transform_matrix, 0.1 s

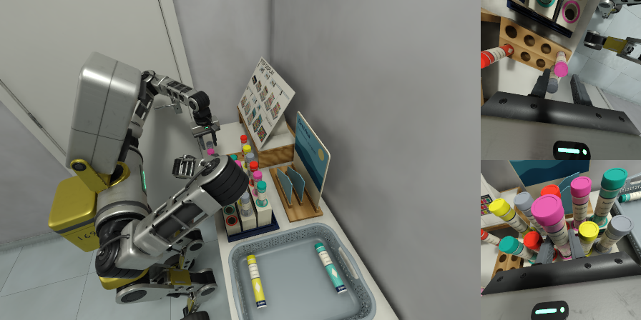R 407 -22 187, 83 -11 -54, -13 -99 0, 28. L 363 199 197, 0 0 -100, -100 -2 0, 41. Base. Camera 257 -520 791, 23 67 -70, 92 -39 -8
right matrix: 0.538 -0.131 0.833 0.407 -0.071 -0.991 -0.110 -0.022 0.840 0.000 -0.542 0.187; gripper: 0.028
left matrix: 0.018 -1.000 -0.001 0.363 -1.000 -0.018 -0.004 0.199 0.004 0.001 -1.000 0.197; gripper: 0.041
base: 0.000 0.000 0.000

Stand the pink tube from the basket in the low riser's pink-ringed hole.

right matrix: 0.538 -0.131 0.833 0.408 -0.070 -0.991 -0.111 -0.021 0.840 0.001 -0.542 0.174; gripper: 0.000
left matrix: 0.018 -1.000 -0.002 0.362 -1.000 -0.018 -0.004 0.199 0.004 0.002 -1.000 0.182
